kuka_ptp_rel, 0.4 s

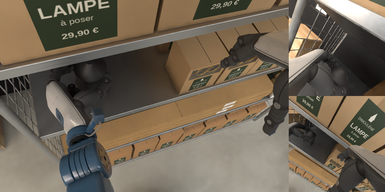R joints -21 14 -28 143 -17 -86 28, 400 -120 1334, 0 0 -100, 100 0 0, 136, tips 21 -15 175, 30 148 177, 6 149 178, -18 150 173, -40 147 146. L joints -17 0 -2 93 18 -2 59, 639 170 1183, 70 -63 -34, -66 -75 0, 76, tips 21 -19 177, 34 -120 178, 9 -111 178, -14 -59 81, -31 -59 73. Torso joints 945. Camera 270 203 1747, 40 -24 -89, -34 -93 10

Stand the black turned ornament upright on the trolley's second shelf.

R: PTP_REL {A1 0.00, A2 0.02, A3 0.04, A4 0.00, A5 0.05, A6 0.01, A7 0.00}
L: PTP_REL {A1 0.05, A2 -0.30, A3 -2.38, A4 0.01, A5 -0.34, A6 -0.39, A7 -0.76}
L: GRIP(61.1)
L: SET_thumb({thumb_x 1.3, thumb_y -0.7, thumb_z -0.6})
L: SET_ring({ring_x 0.3, ring_y -1.1, ring_z -1.1})
